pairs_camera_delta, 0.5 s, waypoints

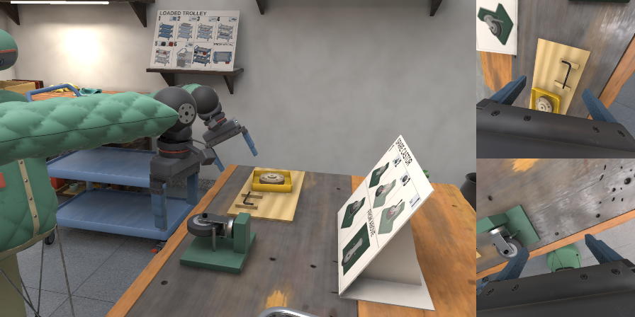R -125 106 847, -1 95 31, -42 28 -86, 110. L -2 4 1273, 48 86 17, -85 40 34, 110. Camera 557, 1 -95 -31

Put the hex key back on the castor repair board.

done
